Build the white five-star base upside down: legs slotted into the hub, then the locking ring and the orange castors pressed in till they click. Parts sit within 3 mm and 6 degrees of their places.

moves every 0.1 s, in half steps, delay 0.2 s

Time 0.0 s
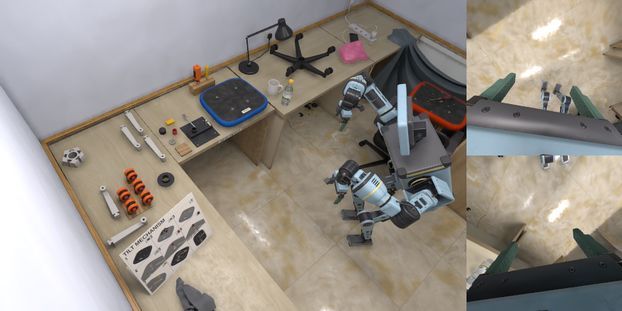C553 R676831568500600500499500400110e717800628 L649843451500600500500500600110e707803403

hold
R500494500e489514500 L500494500e493514498
R502478499e473528496 L500478500e484528498
R502464499e467526492 L500462500e481528501
R500454500e479500489 L500452500501500502500e482516509
R500450500500500500500e494474490 L502450499e482510514
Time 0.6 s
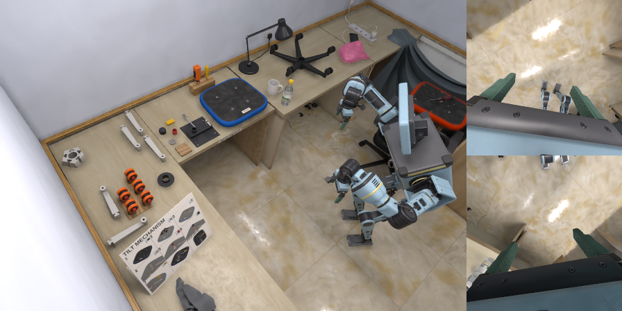C553 R676827568499600500499500400110e714803628 L649839451500600500500500600110e706806403

R500452500e502464493 L502454499e485498517
R500462500e503466497 L500464500e494484511
R498470501e504468499 L498472501499500498500e500472506
R498480501e505470502 L498480501e503472503
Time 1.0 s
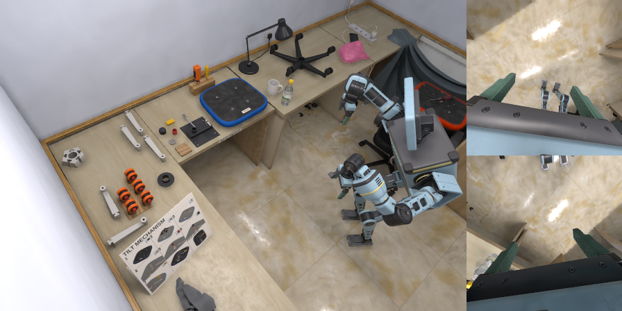C553 R677817568499600500499500400110e711799626 L650828451499600500500500600110e702807406

L500496500
R498502501
hold
hold
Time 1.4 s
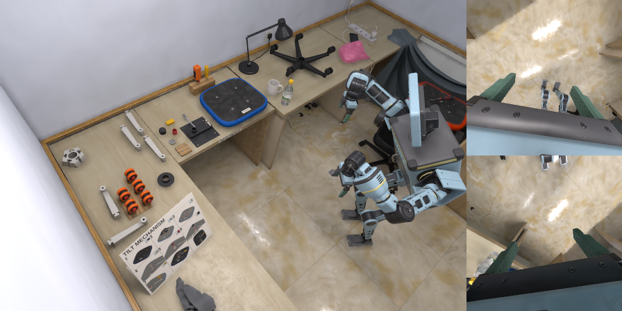C553 R676814568499600500499500400110e712793626 L649825451500600500500500600110e702803407

hold
hold
B503499501
B507498503
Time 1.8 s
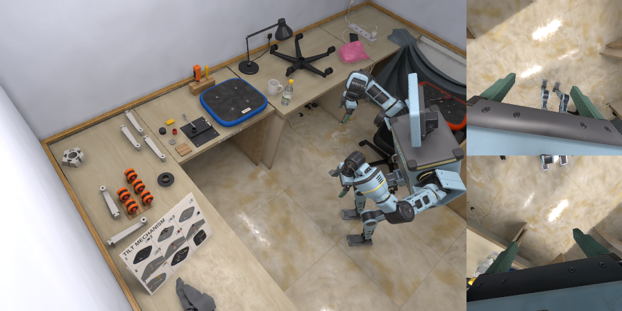C553 R676814568499600500499500400110e712794626 L649825451500600500500500600110e702803406

B511496504
B514495506
R500500500 L498500501 B518494508
B522493509
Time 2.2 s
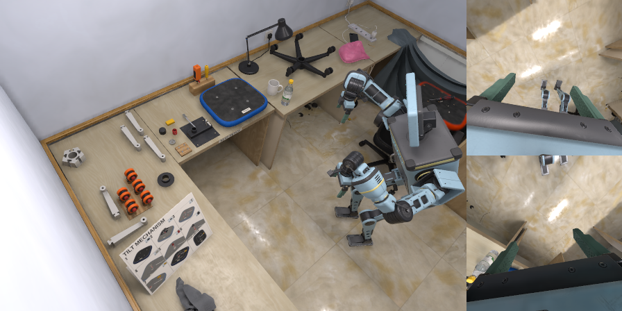C553 R672814568499600500500500400110e709794626 L647825451500600500499500600110e701803407

B525491510
B529490512
B533489513
B536488514
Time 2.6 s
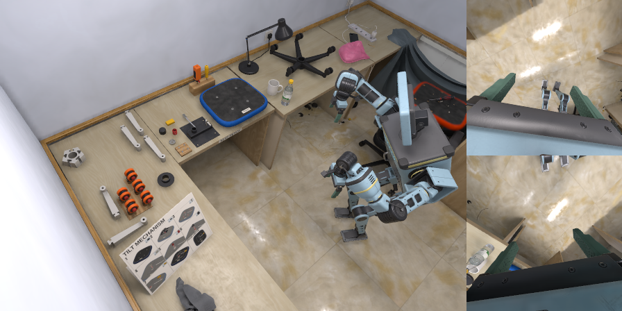C553 R661814568499600500503500400110e696794627 L638825450500600500496500600110e694803407

B539488516
B542487517
B545485518
B548484520
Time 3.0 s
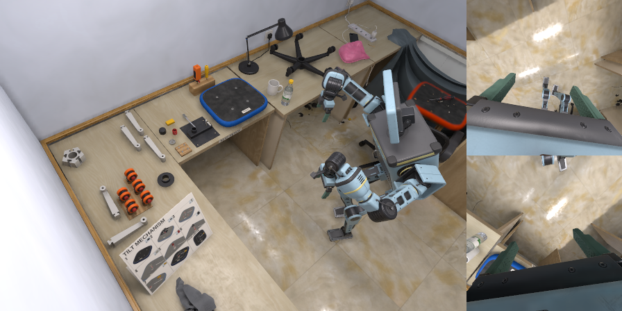C553 R642814567499600500507500400110e675794628 L625825448500600500491500600110e683803408

B551483521
B553483522
B556482523
B558481524
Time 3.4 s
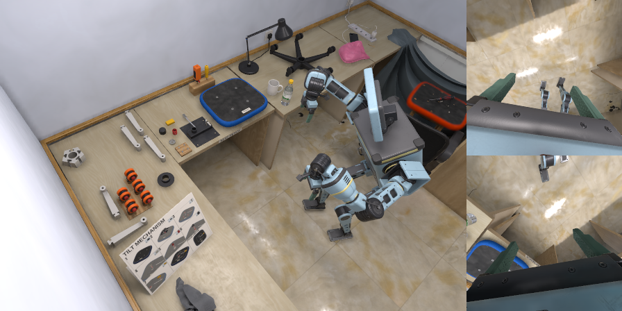C553 R616814564499600500514500401110e647794627 L607825445500600500485500599110e668803409

B561481524
B562480525
B564480526
B566479527
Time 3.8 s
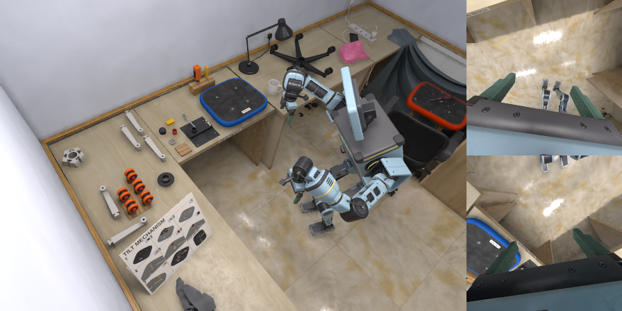C553 R587814559499600500521500402110e613794624 L586825439500600500478500597110e650803408

B567479527
B568478528
B569478528
B570478528
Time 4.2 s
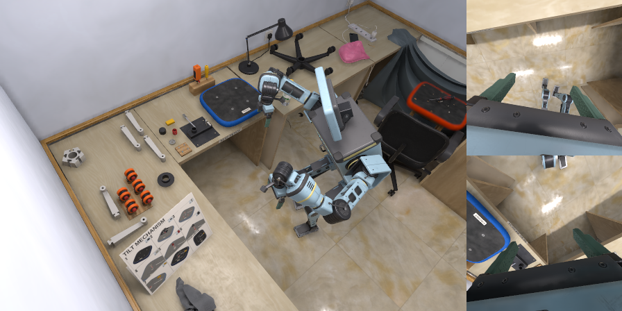C553 R553814551499600500529500404110e575794618 L563825431500600500469500595110e630803405

B570478528
B570478529
B571478529
B571477529
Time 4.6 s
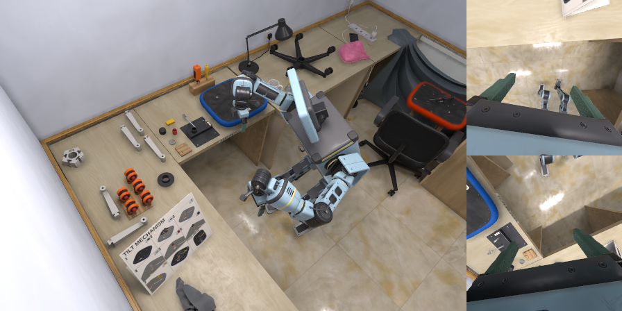C553 R520814539499600500537500407110e535794608 L540825420500600500461500592110e608803401

B571477529
B570478528
B569479528
B568479528
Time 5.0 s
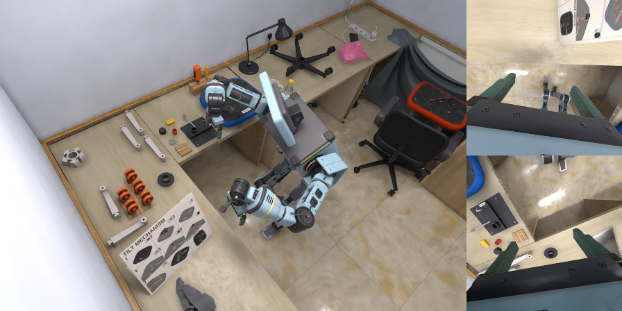C553 R486814524499600500546500411110e496794594 L517825408500600500453500588110e587803394

B567478527
B566478527
B565479526
B563480525
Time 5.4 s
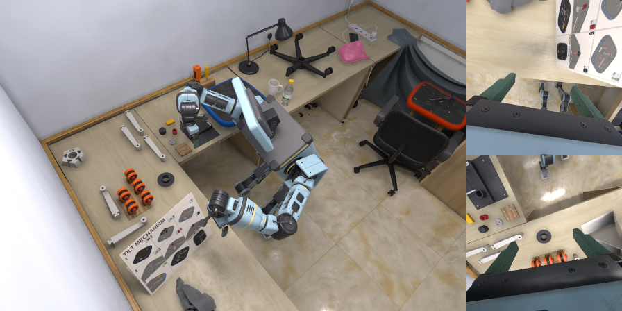C553 R456814507499600500553500415110e459794577 L497825393500600500446500584110e568803386

B561481525
B558482524
B556482523
B554483522
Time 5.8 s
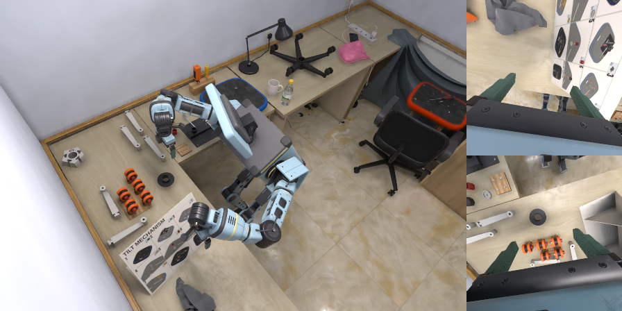C553 R430814489499600500560500420110e427794559 L479825379500600500439500579110e550803377

R500500500 B551483521
B548484519
B546485518
B543486518
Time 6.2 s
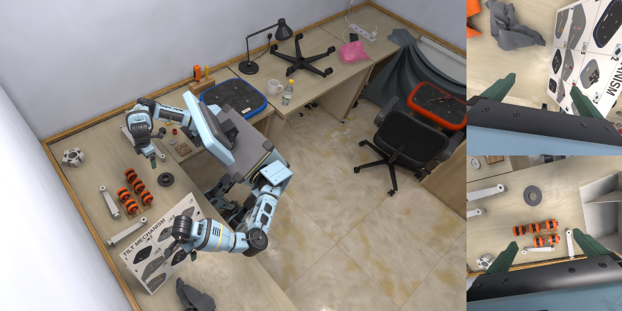C553 R408814472499600500565500424110e400794541 L465825366500600500434500575110e536803368

B539487517
B536488515
B533489513
B529490512
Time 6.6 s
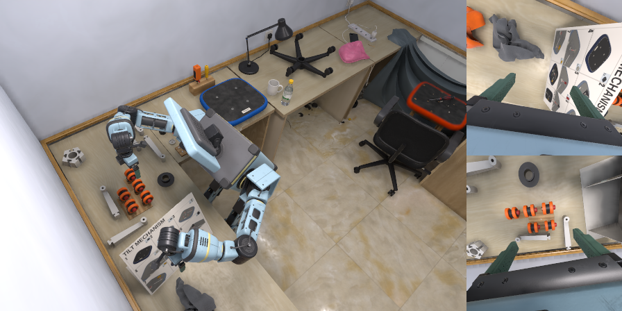C553 R392814457499600500569500427110e380794526 L454825354500600500430500572110e525803360

B525492510
B522493509
B519494508
B515495506
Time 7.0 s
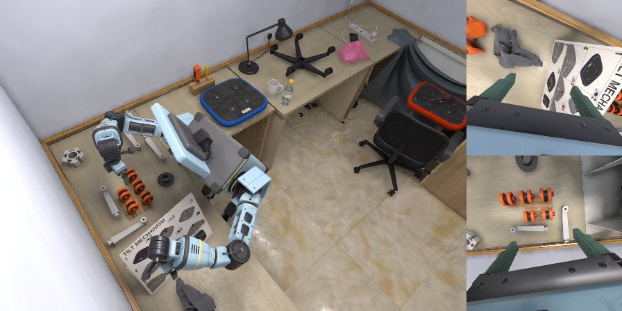C553 R382814447499600500571500430110e366794514 L448825347500600500428500569110e517803355

B511496504
B507497503
hold
hold
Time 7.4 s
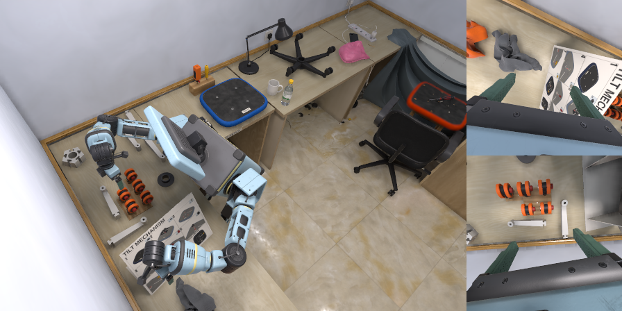C553 R377814442499600500572500431110e360794508 L444825343500600500426500568110e513803352

hold
hold
hold
R490508508500508500460e500494517
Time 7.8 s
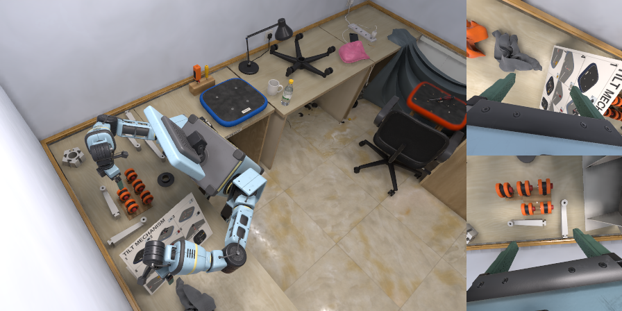C553 R377814442499600500573500431110e359794508 L445825343500600500426500568110e513803351

R478516519500520500460e499490537
R459528538500538500460e499492563
R439540554500556500460e496506579
R423552567500568500500e494530584
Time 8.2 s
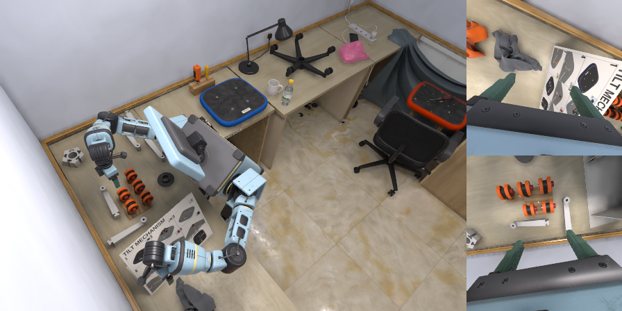C553 R374816445499600500565500424079e359793512 L445825343500600500426500568110e513803351

R417558573500576500500e497540587
R414560576500578500500e503540585
R414560576500578500500
R414560576500580500500
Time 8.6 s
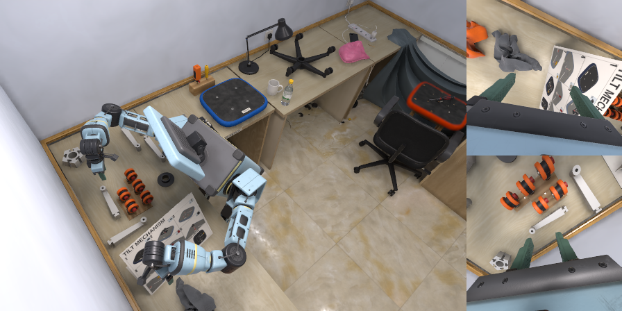C553 R357828460500600500516500401046e358798530 L444825343500600500426500568110e513803351

R414560576500580500500
R414560576500578500500
R414560576501578502500
R413560575501578502500
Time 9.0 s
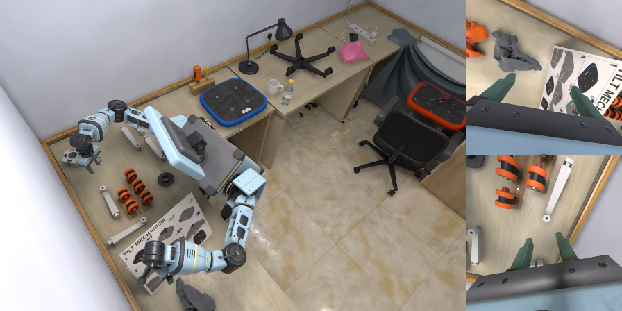C553 R338842478500600500456500410046e360807546 L444825343500600500426500568110e513803351

R413560575500578500500
R414562576500578500500
R414562576500578500500
R413560575500578500500
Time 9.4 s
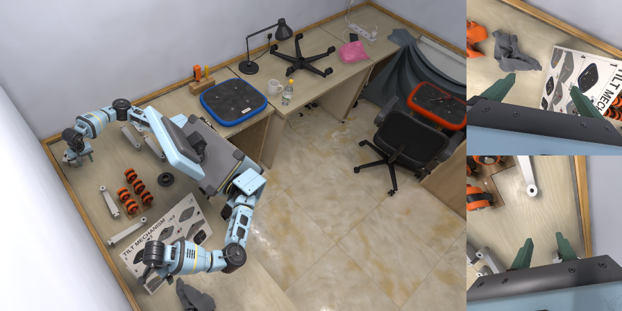C553 R319855495500600500413500451046e363813555 L445825343500600500426500568110e513803351

R414558572501578502500
R422554565501572502500
R432548557501562502500e486504475
R443538546501550502500e487498473
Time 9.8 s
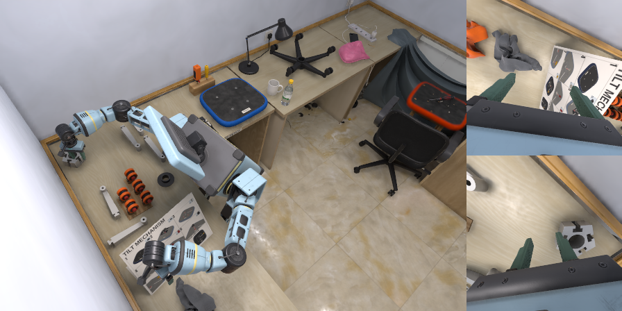C553 R300868512501600500400500509046e364816556 L444825343500600500426500568110e513803351

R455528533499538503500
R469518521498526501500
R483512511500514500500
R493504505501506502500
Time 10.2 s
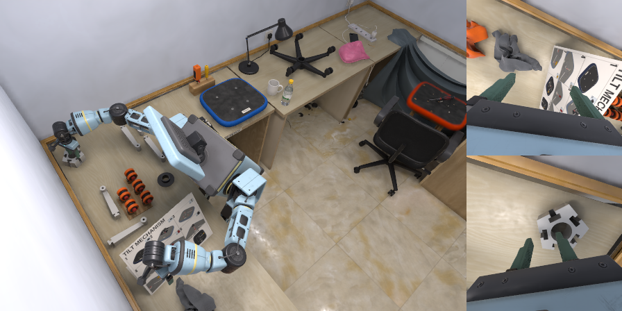C553 R289877522500600500410500543046e361817550 L444825343500600500426500568110e513803351

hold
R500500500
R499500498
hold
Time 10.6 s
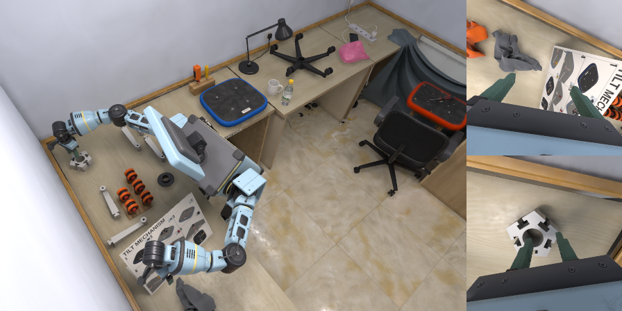C553 R288877524500600500412500548046e360817548 L445825343500600500426500568110e513803351

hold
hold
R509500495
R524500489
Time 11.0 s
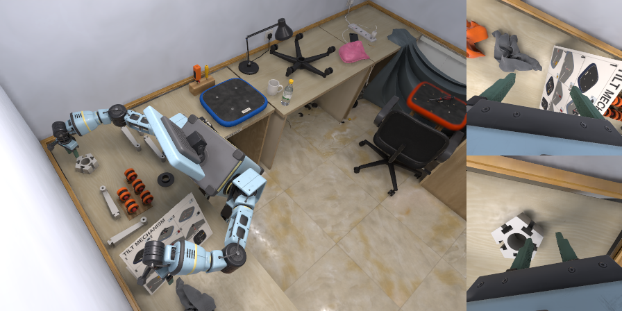C553 R288877524500600500412499547046e360817548 L444825343500600500426500568110e513803351

R545500483
R562500478499500498500
R570498475
R569498473
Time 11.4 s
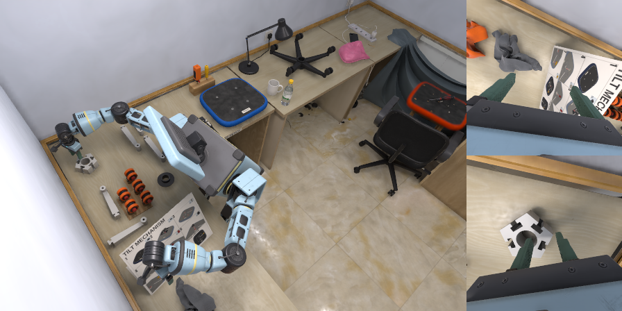C553 R295878520499600500412499547046e363817553 L444825343500600500426500568110e513803351

R560500477
R547502482499502498500
R530500488
R517500493
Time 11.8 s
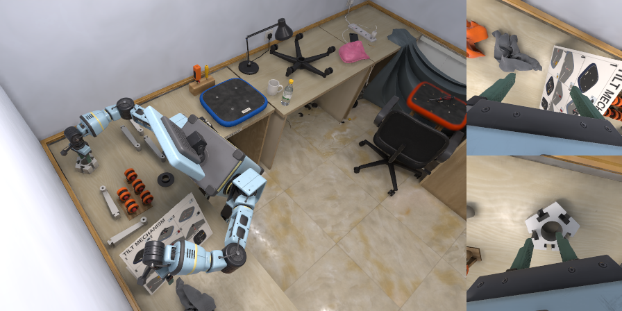C553 R309877515500600500412500548046e368818563 L445825343500600500426500568110e513803351

R507500497
hold
hold
R499514498
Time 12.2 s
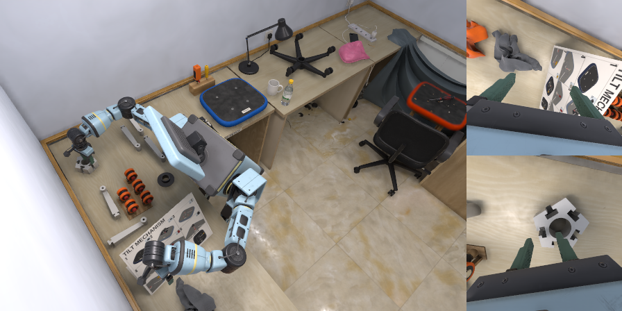C553 R312877513500600500412500548046e369818564 L444825343500600500426500568110e513803351

R501530497
R501548497502500499500
R499556498
R500552500
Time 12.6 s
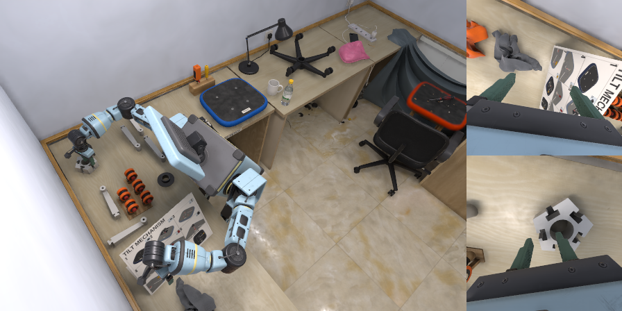C553 R312882513500600500412501548046e369818564 L444825343500600500426500568110e513803351

R500542500
R500528500
R500516500
hold
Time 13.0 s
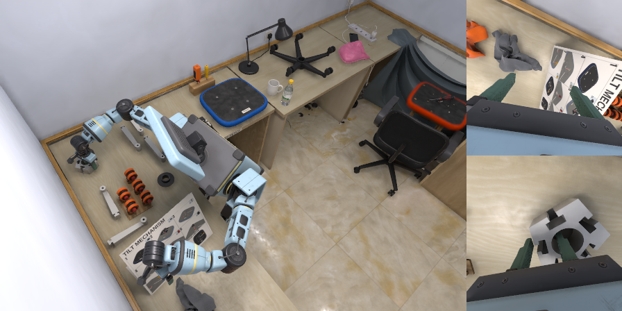C553 R312892513501600500412500548046e368820562 L444825343500600500426500568110e513803351

R500502500
R500500500500500500460
R500500500500500500460
R500500500500500500460
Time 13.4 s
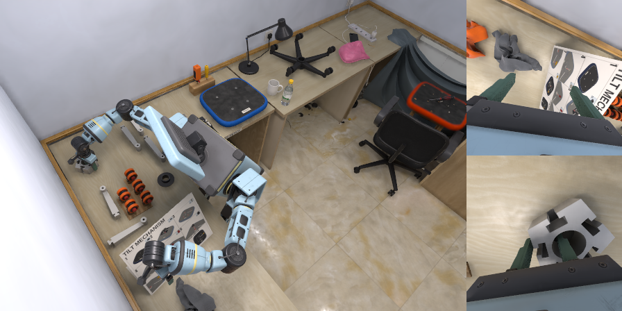C553 R312894513501600500412500548046e367820562 L444825343500600500426500568110e513803351

R500500500500500500471
hold
hold
R505486502
R516474507500498500500
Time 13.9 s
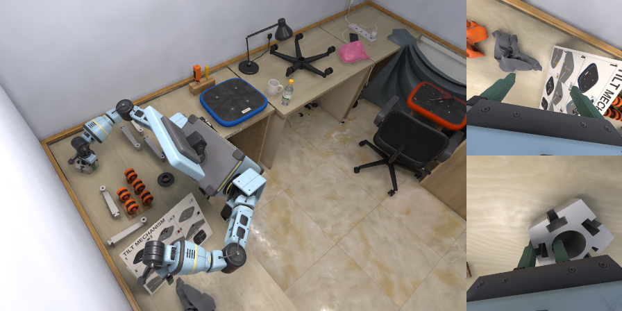C553 R312894513500600501412500548029e367820562 L445825343500600500426500568110e513803351

R546466519
R577464532500498500500
R600474543500496500500
R612486546500494500500e579504581 Le502500499
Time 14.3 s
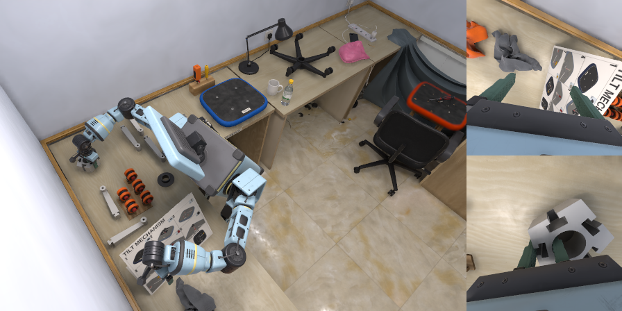C553 R317890515500600501412500547029e371820567 L444825343500600500426500568110e513803351

R612496544500494500500e580508572
R599498539e574506557
R581498531500496500500e565502546
R563500525
